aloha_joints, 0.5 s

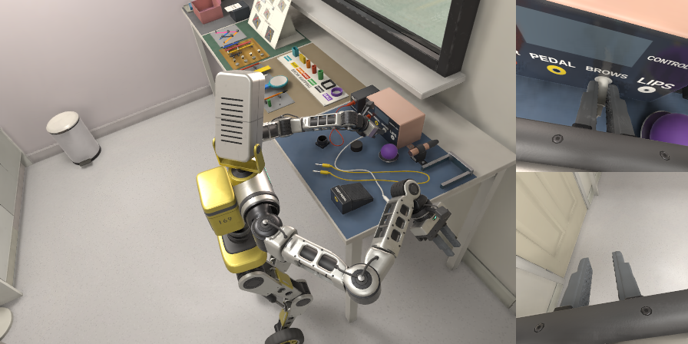R joints 91 57 -80 101 -138 108 91, 523 -418 191, 37 -66 -65, -87 -49 0, 27. L joints 56 31 -49 83 -156 70 46, 665 224 59, 75 9 -66, 12 -99 0, 11. Torso joints 422. Base. Camera 15 -810 1153, 6 68 -73, 95 -27 -18
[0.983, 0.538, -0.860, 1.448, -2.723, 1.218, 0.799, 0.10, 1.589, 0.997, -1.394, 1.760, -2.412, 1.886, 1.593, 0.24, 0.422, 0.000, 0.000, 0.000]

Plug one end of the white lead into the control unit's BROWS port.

[0.980, 0.539, -0.860, 1.456, -2.725, 1.222, 0.803, 0.23, 1.589, 0.998, -1.394, 1.760, -2.412, 1.886, 1.593, 0.24, 0.422, 0.000, 0.000, 0.000]
